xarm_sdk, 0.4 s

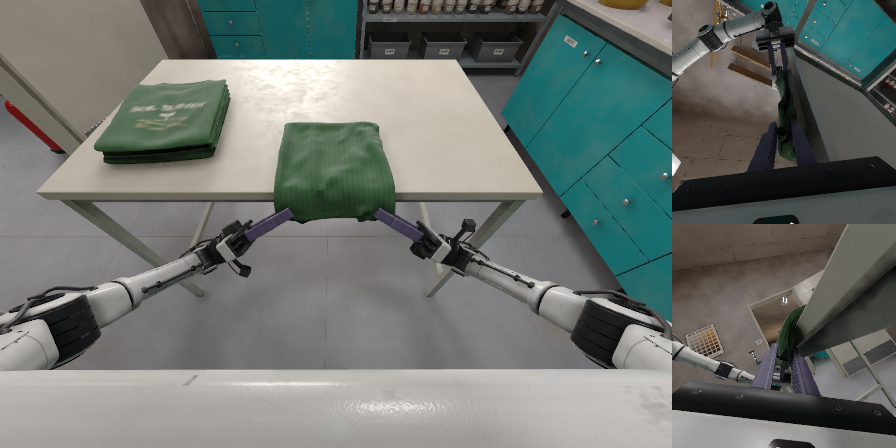R 495 -105 768, 29 86 41, 82 -1 -57, 24. L 495 113 770, 27 -87 41, 82 -1 -57, 25. Base. Head 0 55. Camera 142 0 1225, 57 0 -82, 0 -100 0
right.set_servo_cartesian([495.4, -104.8, 768.4, -54.5, -45.3, -45.7])
right.set_gripper_position(159)
left.set_servo_cartesian([495.4, 113.2, 769.6, -54.2, 45.2, -135.5])
left.set_gripper_position(165)
base.move(0.0, 0.0, 0.0)
head.move(-0.1, 54.9)

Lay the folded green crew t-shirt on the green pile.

right.set_servo_cartesian([499.0, -104.6, 765.8, -54.6, -45.3, -45.6])
right.set_gripper_position(60)
left.set_servo_cartesian([500.1, 113.4, 766.8, -54.2, 45.2, -135.4])
left.set_gripper_position(66)
base.move(0.1, 0.0, 0.0)
